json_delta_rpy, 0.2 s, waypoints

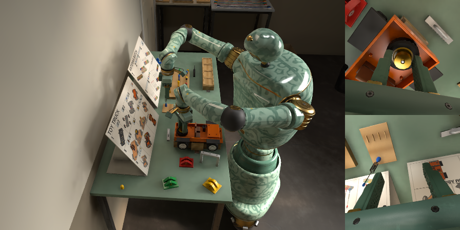R 484 -261 174, 1 0 -100, 40 91 0, 64. L 488 -41 107, 0 0 -100, 10 -99 0, 33. Base. Camera 859 813 1017, -26 -70 -66, -94 35 0

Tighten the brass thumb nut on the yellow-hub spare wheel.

{"right": {"position": {"x": 0.3, "y": 0.6, "z": 0.5}}, "left": {"position": {"x": 0.5, "y": -0.7, "z": -0.4}, "rotation": {"roll": 0.0, "pitch": 0.0, "yaw": -0.3}, "grip": 0.00}, "base": {"forward": 0.1, "left": 0.5, "turn_left": 0.0}}
